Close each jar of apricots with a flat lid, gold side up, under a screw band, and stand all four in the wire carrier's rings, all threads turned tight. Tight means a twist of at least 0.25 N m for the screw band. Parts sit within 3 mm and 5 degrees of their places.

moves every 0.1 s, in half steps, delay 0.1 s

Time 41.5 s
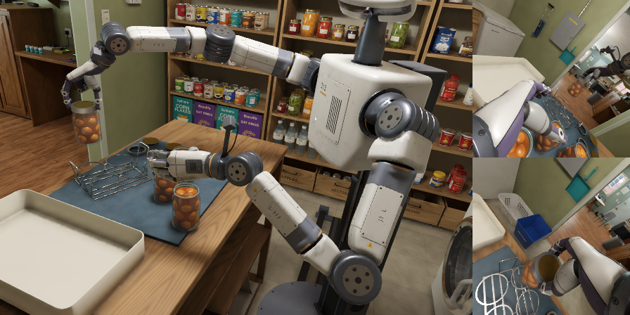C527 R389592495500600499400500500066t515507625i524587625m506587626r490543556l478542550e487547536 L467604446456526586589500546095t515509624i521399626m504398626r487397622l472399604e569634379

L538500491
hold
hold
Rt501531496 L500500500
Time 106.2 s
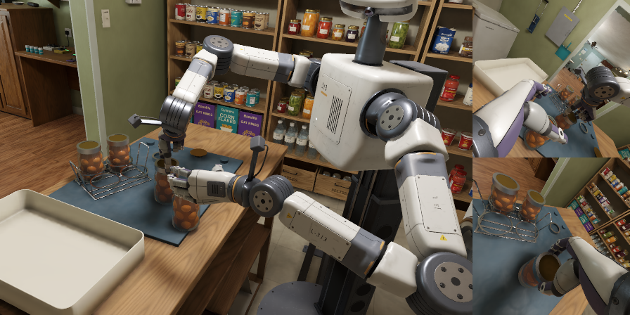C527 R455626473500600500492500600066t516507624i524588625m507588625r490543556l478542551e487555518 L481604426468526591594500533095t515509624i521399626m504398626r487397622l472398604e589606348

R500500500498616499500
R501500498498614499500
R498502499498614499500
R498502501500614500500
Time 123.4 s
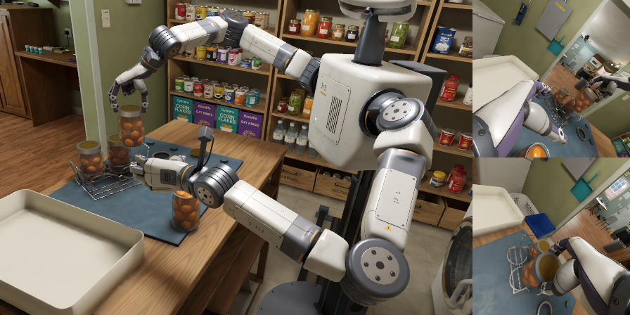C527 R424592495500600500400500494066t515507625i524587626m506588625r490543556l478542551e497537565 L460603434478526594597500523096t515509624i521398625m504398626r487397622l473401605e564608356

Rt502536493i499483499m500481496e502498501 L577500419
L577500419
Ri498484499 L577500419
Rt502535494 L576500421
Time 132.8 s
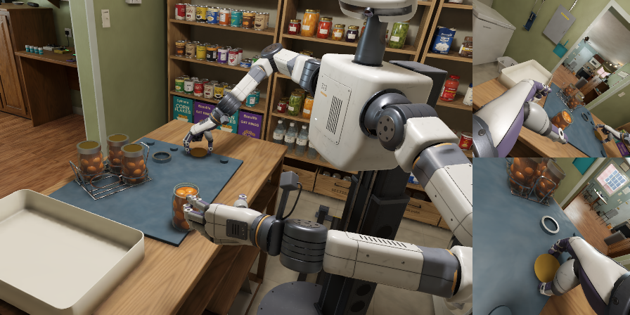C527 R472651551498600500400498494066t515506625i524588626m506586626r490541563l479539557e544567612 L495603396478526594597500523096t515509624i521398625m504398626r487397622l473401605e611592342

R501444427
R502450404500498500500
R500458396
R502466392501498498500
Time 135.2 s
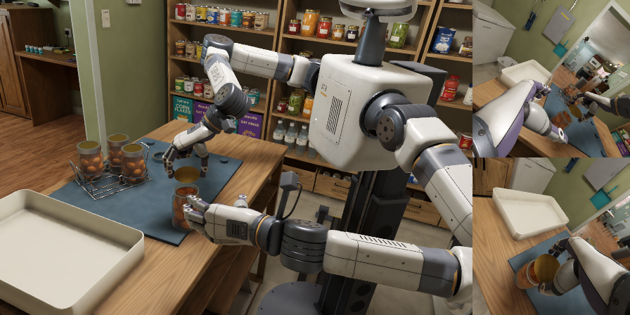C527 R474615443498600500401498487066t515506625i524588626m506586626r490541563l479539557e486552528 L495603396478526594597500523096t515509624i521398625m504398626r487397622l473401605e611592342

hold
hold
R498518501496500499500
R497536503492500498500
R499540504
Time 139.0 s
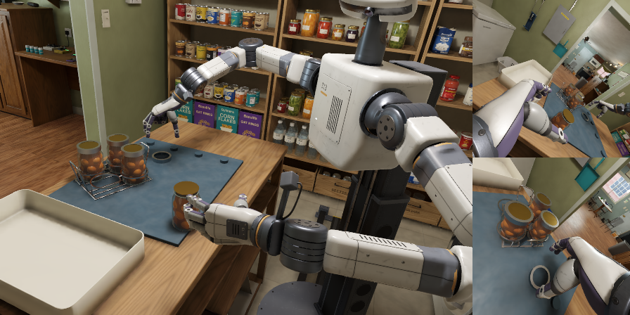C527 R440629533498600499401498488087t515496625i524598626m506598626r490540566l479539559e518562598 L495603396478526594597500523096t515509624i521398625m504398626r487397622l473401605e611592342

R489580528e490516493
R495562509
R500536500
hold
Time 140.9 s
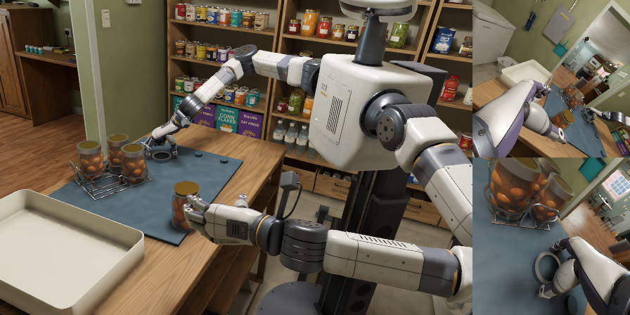C527 R439653538498600500401498489082t515498625i524594626m506595626r490540566l479539559e515569596 L495603396478526594597500523096t515509624i521398625m504398626r487397622l473401605e611592342

Rt500509500i500497500m500495500
Rt500497500i500502500
Rt500505500i500497500m500496499r500500499l500500499
Rt500514500i499492500m500491499r500500497l500500497
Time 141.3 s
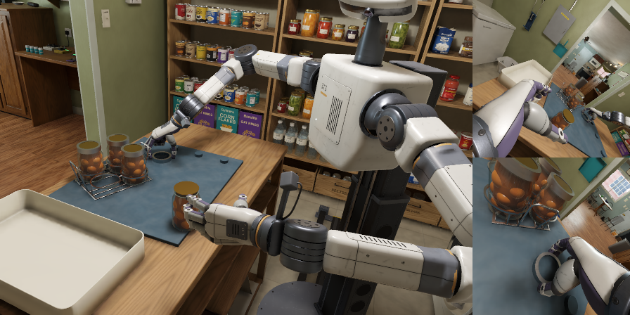C527 R439653538498600500401498489071t515503625i524589626m506589626r490540566l479539559e515569596 L495603396478526594597500523096t515509624i521398625m504398626r487397622l473401605e611592342

Rt501522499i499489500m500489499
Ri499491500m500490499r500500497l501500497
Rt501521498i499490499m500489498r500500497l501501498
Rr500500497l501501498
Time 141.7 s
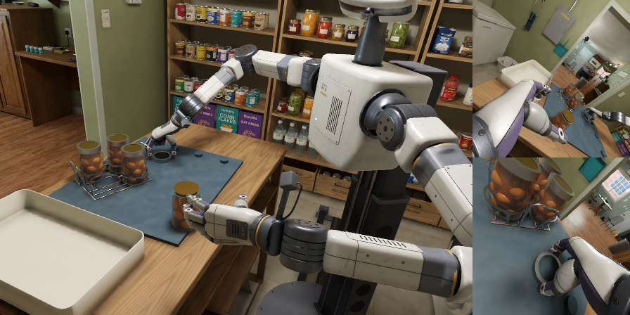C527 R438653538498600500401498489066t515506625i524587626m506587625r490540563l479539556e515569596 L495603396478526594597500523096t515509624i521398625m504398626r487397622l473401605e611592342

Rm500488498r500500497l500500498
Rm500489499r500500497l500500498
R500496500500498500500
R500476500500494500500r500501498l500501498
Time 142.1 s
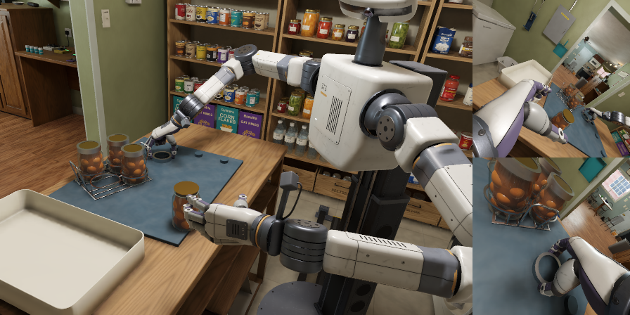C527 R439653538498600500401498488066t515506625i524586625m506586625r491540559l479540553e515569596 L495603396478526594597500523096t515509624i521398625m504398626r487397622l473401605e611592342

R501452498499488502500
R506424487499480502500
R512408474499474504500r499501499l500501499
R518406453499468504500
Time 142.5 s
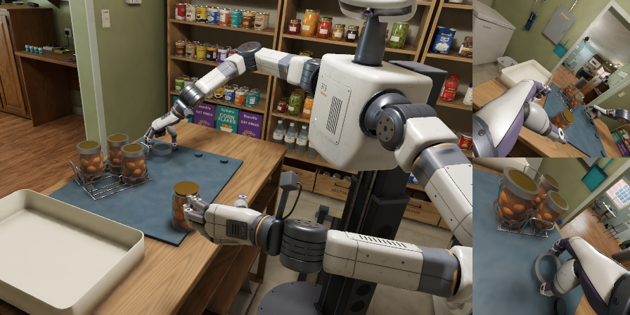C527 R440639536496600500403496475066t515506625i524586625m506586625r490541557l479541552e519564599 L495603396478526594597500523096t515509624i521398625m504398626r487397622l473401605e611592342

R526416435499464504500e504472501
R532436416499462502500t500521499r500501499e488474490
R536454402498464501500e478480483
R540472397498466501500e468486474
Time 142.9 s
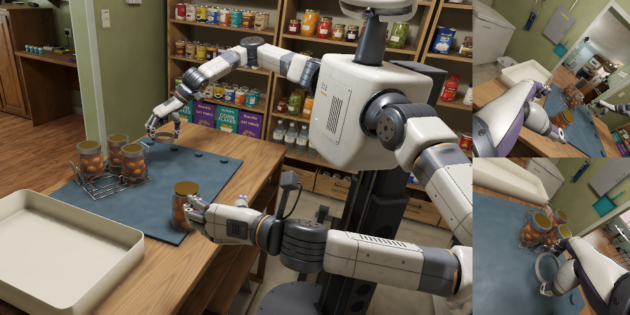C527 R446625519494600498413494451066t515506625i524586625m506586625r490542556l478542551e517559598 L495603396478526594597500523096t515509624i521398625m504398626r487397622l473401605e611592342

R540482395497468503500e464484468
R541488393497468503500e458488460
R540490395498470501500
R543490394498470501500
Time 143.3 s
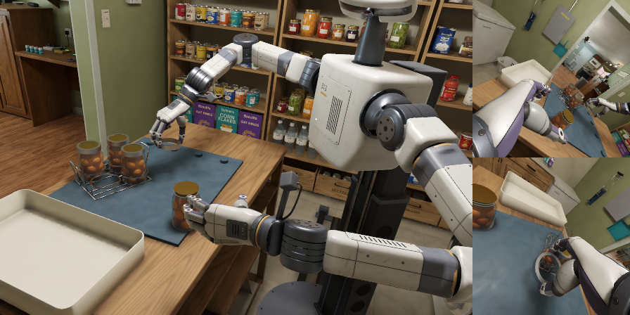C527 R453622500493600495425491435066t515506625i524586625m506586625r490542556l478542551e511557592 L495603396478526594597500523096t515509624i521398625m504398626r487397622l473401605e611592342

R543490394498470501500
R543490394498468501500
R540490395495468503500e457488437
R540490395495470503500
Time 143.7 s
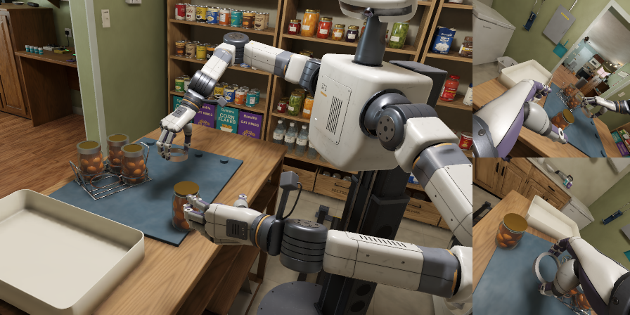C527 R463619475493599491444489418066t515506625i524586625m506586625r490542556l478542551e499555578 L495603396478526594597500523096t515509624i521398625m504398626r487397622l473401605e611592342

R540490395496470501500
R540490397498470501500
R539490401498472501500
R531492419498476501500
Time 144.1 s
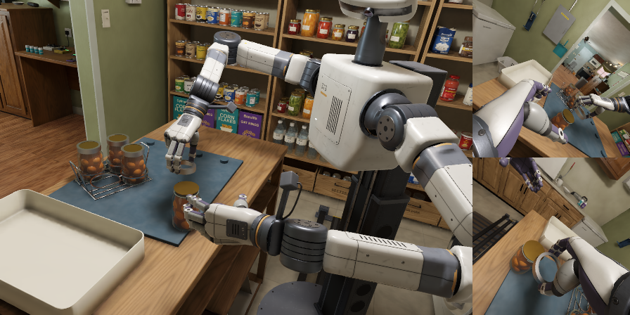C527 R470617456494599489460487409066t515506625i524586625m506586625r490542556l478542551e493554566 L495603396478526594597500523096t515509624i521398625m504398626r487397622l473401605e611592342

R522494440498482501500e484492449
R512496468
R505498491498498499500
hold
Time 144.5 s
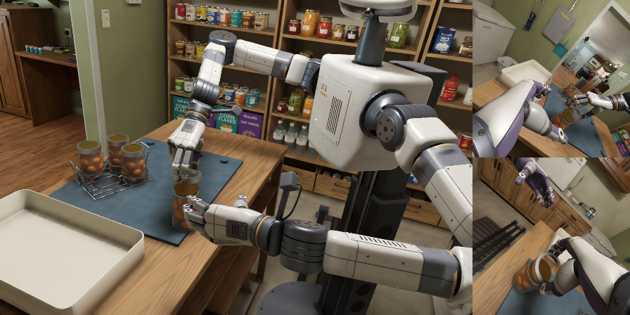C527 R475616445495599487470486406066t515506625i524586625m506586625r490542556l478542551e489553555 L495604396478526594597500523096t515509624i521398625m504398626r487397622l473401605e611592342

hold
hold
hold
hold
hold
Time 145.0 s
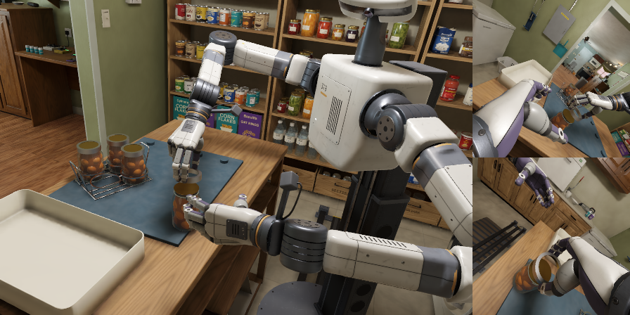C527 R475616445495599487470486406066t515506625i524586625m506586625r490542556l478542551e489553555 L495603396478526594597500523096t515509624i521398625m504398626r487397622l473401605e611592342

R498518499
R499536498
R499536498
R499522498
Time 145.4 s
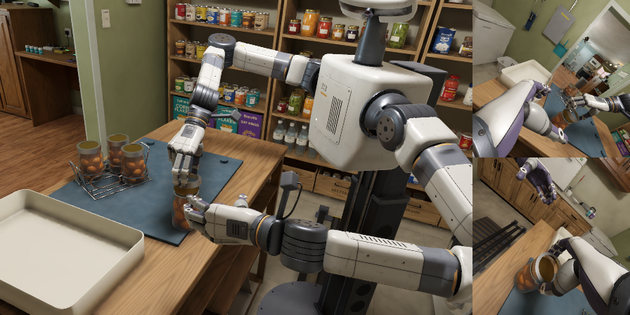C527 R474621445495599487470486406066t515506625i524586625m506586625r490542556l478542551e489555554 L495603396478526594597500523096t515509624i521398625m504398626r487397622l473401605e611592342

R497510495
R498504493502500499500
R499502491509500497500
R498504493516500495500
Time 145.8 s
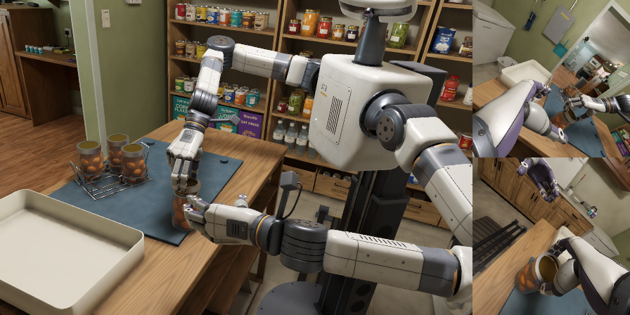C527 R474623444496599488470487406066t515506625i524586625m506586625r490542556l478542551e488557553 L495603396478526594597500523096t515509624i521398625m504398626r487397622l473401605e611592342

R498508493518500495500
R499510498516500496500
R500508500509500497500
hold
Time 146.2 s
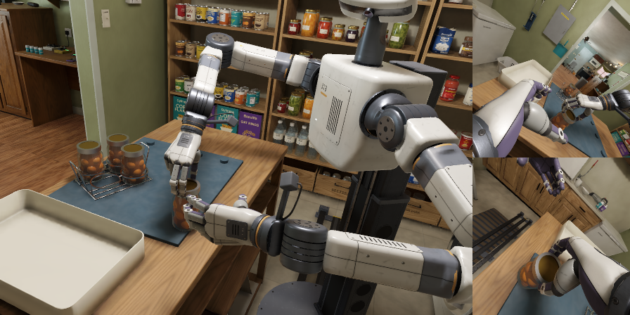C527 R474625443500600499470499405066t515506625i524586625m506586625r490542556l478542551e487554546 L495603396478526594597500523096t515509624i521398625m504398626r487397622l473401605e611592342

hold
hold
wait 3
R499502502502528501500t501526498i499488500m500487498r500501499e499504498
R499502502502558499500t501527498i499487500m500486498
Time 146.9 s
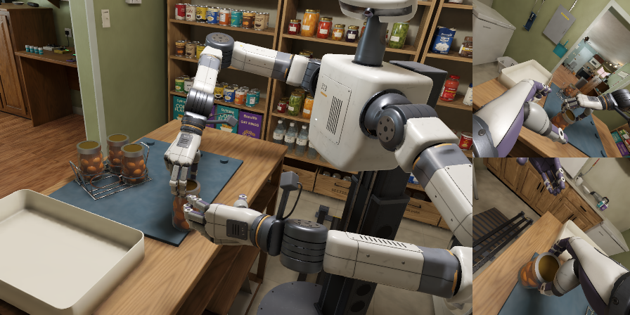C527 R474625443500600500470500405066t515506625i524586625m506586625r490542556l478542551e487554546 L495603396478526594597500523096t515509624i521398625m504398626r487397622l473401605e611592342

R500502500500580500500t501527497
R500502500500590500500i498486499m500485497
R500502500500600500500t501530496i498485499m500484497
R501502498501610498500
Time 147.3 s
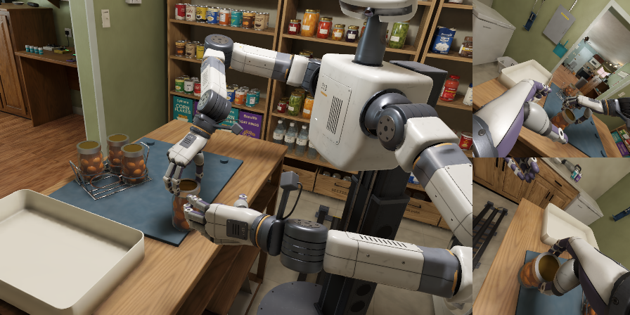C527 R474625444500600500427500432066t515506625i524587625m506587625r490543556l478542551e486555541 L495603396478526594597500523096t515509624i521398625m504398626r487397622l473401605e611592342

R501502498502614499500m500485497
R501502498502616499500t502529496i498486499
R500502500502618501500
R502502501501618498500t502527497i499487500m500486498e517508403
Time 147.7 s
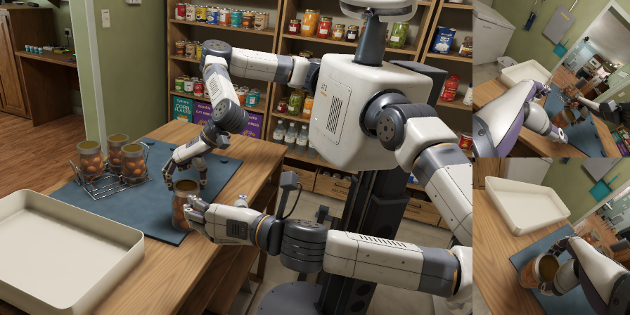C527 R474625443500600500401500515065t515506625i524586625m506586625r490543556l478542551e486559517 L495603396478526594597500523096t515509624i521398625m504398626r487397622l473401605e611592342

R502502501501616498500t502526498i499488500m500487498
R501500498501616498500t501525498
R501502498501618498500t501524498i498489499m501488498
R502502501500616500500t501525498i498488500m501487498e522510440 Le499500502
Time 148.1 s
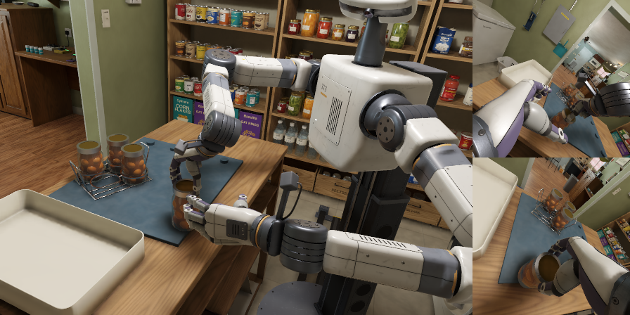C527 R474625443500600500437500578066t515506625i524586626m506586625r490543556l478542551e489561504 L495603396478526594597500523096t515509624i521398625m504398626r487397622l473401605e611592342

R502502501500614500500t502526497e524488449
R500502500500614500500m500487498e521486458 Le502500501
R500500500498614499500t502527497i498487499e513500472
R498500499498616499500
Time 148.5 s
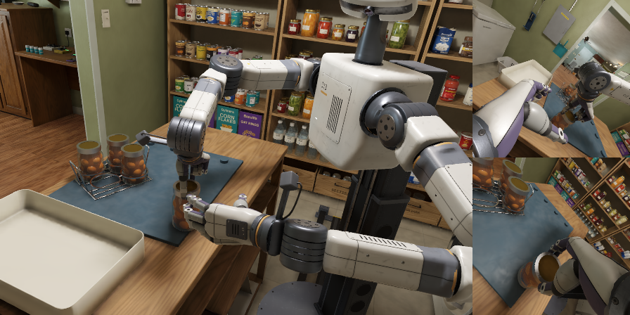C527 R474626444500600501514499599066t515506625i524586626m506586625r490543556l478542551e494562493 L495603396478526594597500523096t515509624i521398625m504398626r487397622l473401605e611592342

R498502499498614499500
R498502501498616499500e479536542
R498500501499616502500t501525498i499488500
R498500501499616502500
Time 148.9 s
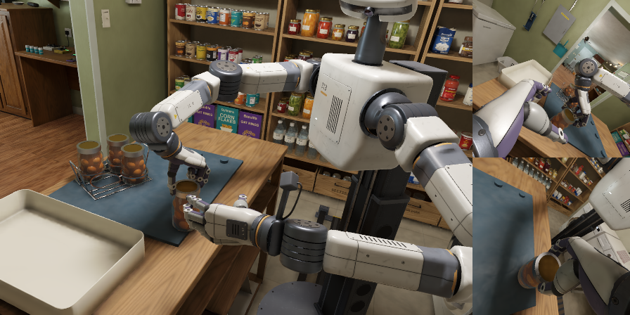C527 R474626443501600500583500556066t515506625i524586625m506586625r490543556l478542551e493567495 L495604396478526594597500523096t515509624i521398625m504398626r487397622l473401605e611592342

R499500502499614502500
R499500502498604499500
R499500502498588499500t501517499i499492500m500491499
R500500500499550502500t500504500i500498500m500498500
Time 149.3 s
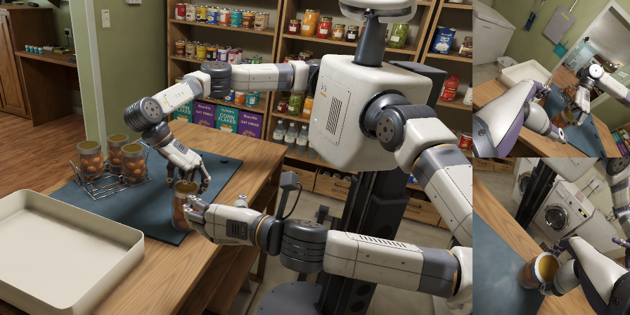C527 R474626443501600500598499479066t515506625i524586626m506586625r490543556l478542551e487570514 L495603396478526594597500523096t515509624i521398625m504398626r487397622l473401605e611592342

R502500501499516502500t500499500i500502500m500502500
Rt500497500i500504500m500504500
R500500500t501495500i500507500m500508500r500500501l500500501
Rt501494500i500507500m500507500r500500503l500498504
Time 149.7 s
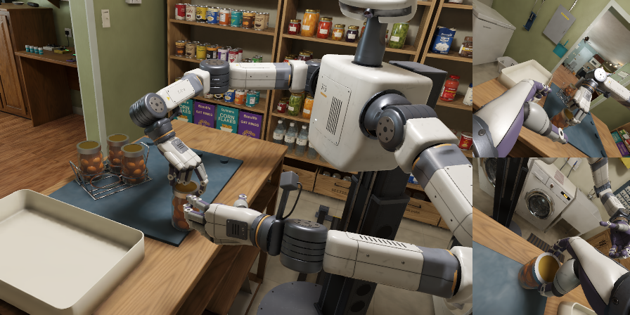C527 R474626443501600500591499458071t514503624i524588626m506588625r490543556l478542551e486570522 L495603396478526594597500523096t515509624i521398625m504398626r487397622l473401605e611592342

Rr500497505l500499503
Rt500499500i499502500r500498506l501498505
R500500500500490500500r500499503l500500503
R498500499500456500500r500500502l500500503
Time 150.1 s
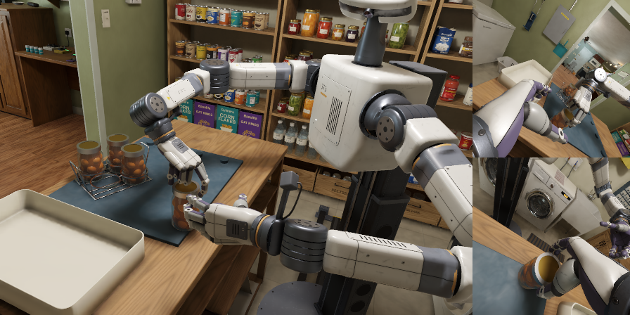C527 R474626443500600500591500459083t515498624i524595626m506595625r490540562l479540556e486570521 L495603396478526594597500523096t515509624i521398625m504398626r487397622l473401605e611592342

R500500500499422502500r500500502l500500502
R501502496499398502500
R501500498502388501500r500500502
R502498499502382501500r500500502l501500501
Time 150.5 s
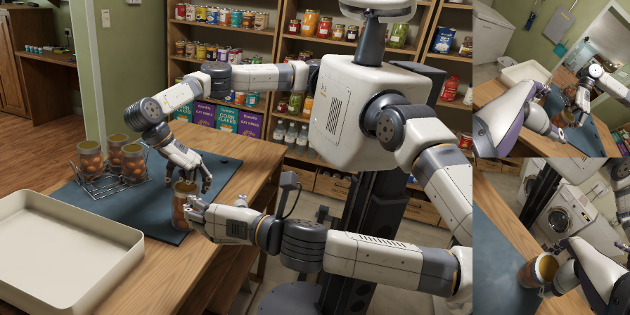C527 R474626443500600499599500514083t515498624i524595626m506595625r490540564l478540558e490569502 L495603396478526594597500523096t515509624i521398625m504398626r487397622l473401605e611592342

R502498501502382501500r500500502e530472423
R500500500502382501500
R499500502502384501500
R502500501502384501500e500478500
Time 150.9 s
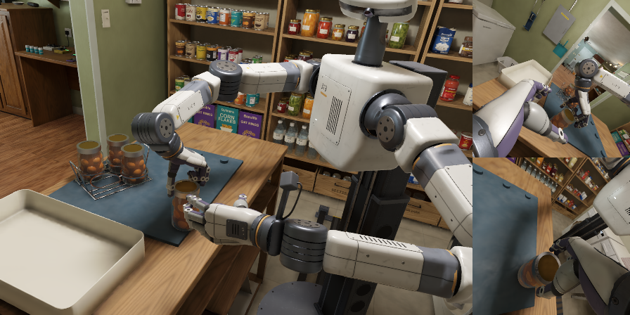C527 R474626443500600499564501577083t515498624i524595626m506595625r490540566l479540559e494565493 L495603396478526594597500523096t515509624i521398625m504398626r487397622l473401605e611592342

R500500500500384500500e490486520
R500500500500382500500e482498538
R499500502500384500500e477504547
R500500500500386500500
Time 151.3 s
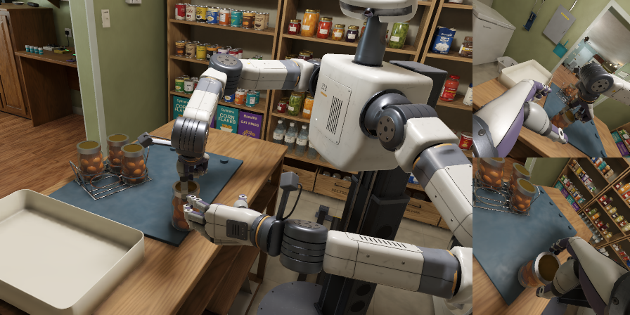C527 R474626443500600500485500599083t515498624i524595626m506595625r490540566l479540559e493562496 L495604396478526594597500523096t515509624i521398625m504398626r487397622l473401605e611592342

R500498500500386500500e483454557
R500500500500386500500
R502500501500384500500e482468578
R502500501500386500500
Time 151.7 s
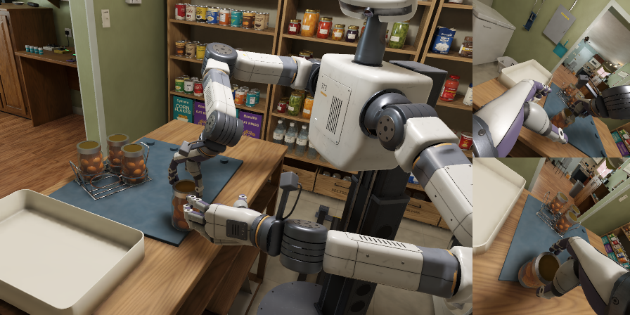C527 R474626443500600500417500556083t515498624i524595626m506595625r490540566l479540559e489555509 L495604396478526594597500523096t515509624i521398625m504398626r487397622l473401605e611592342

R499500502500384500500
R499500502500384500500
R500500500498388499500
R500500500498396499500
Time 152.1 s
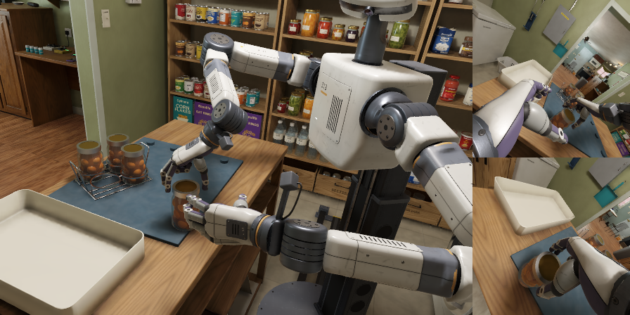C527 R474626444500600501403500476083t515498624i523595626m506595625r490540566l479540559e486551528 L495603396478526594597500523096t515509624i521398625m504398626r487397622l473401605e611592342

R498500499498416499500
R498498499498452499500
hold
hold
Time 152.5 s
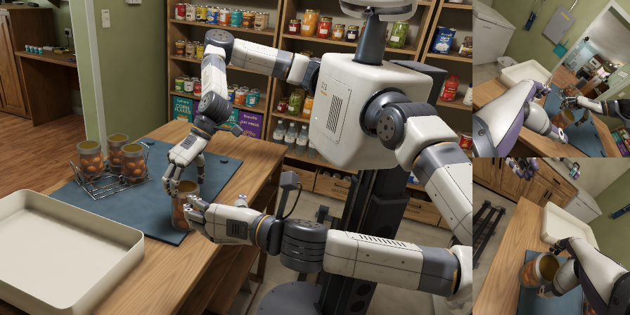C527 R474626443499600500433500426083t515498624i523595626m506595625r490540566l479540559e487551541 L495603396478526594597500523096t515509624i521398625m504398626r487397622l473401605e611592342

hold
R498504501
R496504501501500498500t500506500i500496500m500494500
R496504499t500511500i500490500m500489500
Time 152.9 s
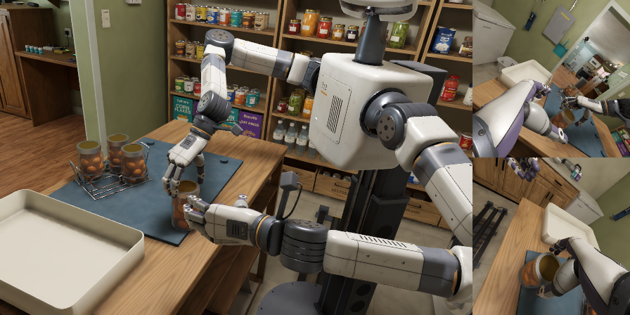C527 R474626443500600500433500426083t515498624i523595626m506595625r490540566l479540559e487551541 L495603396478526594597500523096t515509624i521398625m504398626r487397622l473401605e611592342

Ri500490500m500495500
Rt499500500i500497500m500495500
Rt500506500
Rt501523499i499492500m500489499r500500498l500500498
Rt503538494i499484499m500483497r500500497
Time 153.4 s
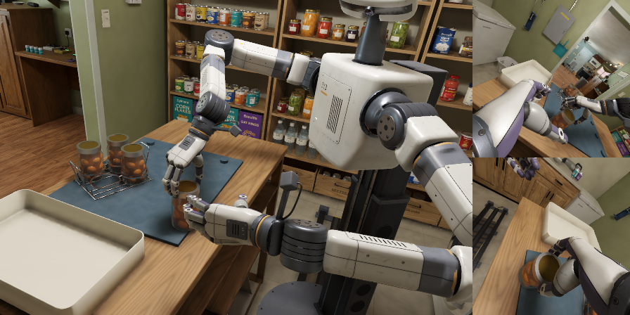C527 R473626443500600500433500426069t515504624i524588626m506587625r490540566l479540559e486551541 L495603396478526594597500523096t515509624i521398625m504398626r487397622l473401605e611592342

Rt503542492i499481499m500480496l500500497
R500500500500506500500t503542491i499480498m500478495r500500497
R500500500500536500500r500500497l501501498
R499500498500572500500t503539492i498481498m500479495l501501498
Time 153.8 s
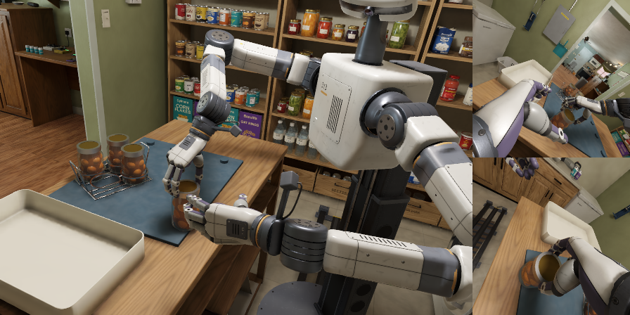C527 R474626444501600500426500433065t515507625i525587626m506587625r490540561l479540556e486551539 L495603396478526594597500523096t515509624i521398625m504398626r487397622l473401605e611592342

R499502498502598501500t503537493i498482498m499480496r500500497l500501498
R498502499502610501500t503533495i498484499m499482497l500500498
R498502499500616500500t502530496i498487499m500484497r500501497l500500498
R500502500500616500500t502527497i498488500m500486498l500500498
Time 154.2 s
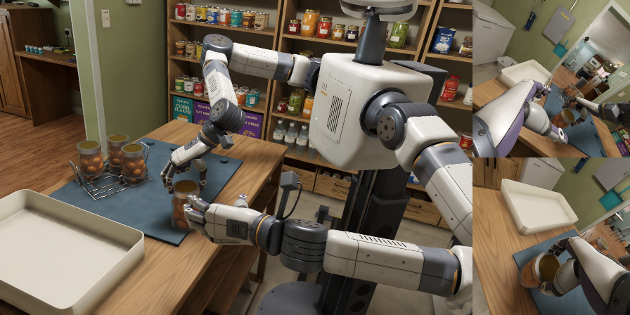C527 R473627443501600499400501501065t515507625i524587626m506586625r491540558l479541553e486554523 L495603396478526594597500523096t515509624i521398625m504398626r487397622l473401605e611592342

R500502500502616501500t502521498i499491499m500489498r499501498l500501498
R500502500502616501500t502522498i499490500m500488498r499501499
R501502498502616501500t502530496i498486499m500484497l500501499e519552422
R500502500500614500500t502532495i498485499m500483497r500502499
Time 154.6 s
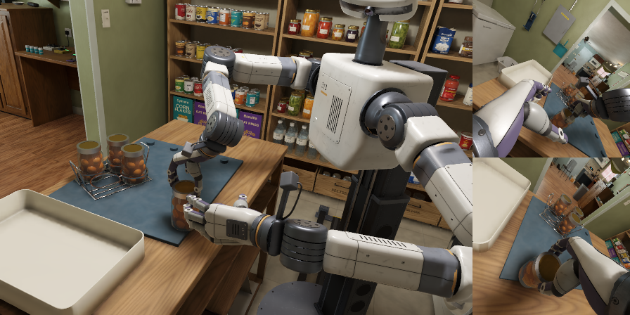C527 R473627443500600499426500568066t516506624i524587625m506587625r490541557l478542551e488559509 L495603396478526594597500523096t515509624i521398625m504398626r487397622l473401605e611592342

R500502500501614498500t502533495i498484499e520524441
R500502500501614498500e524492442 Le500498500
R500502500500614500500e523486453 Le500500500
R500502500499616502500t502532495i499485499e516498467 Le500500500
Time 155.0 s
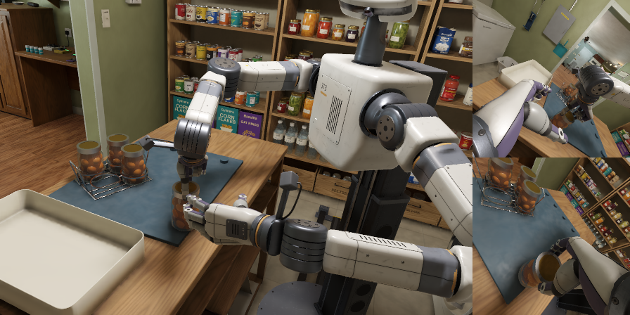C527 R474627443500600500499500600065t516507624i524587625m506587625r490543556l478542551e493564496 L495603396478526594597500523096t515509624i521398625m504398626r487397622l473401605e611592342

R500502500500616500500
R500504500500614500500
R498504501500614500500t501530496i498486499m500484497
R499504502500614500500e475512553
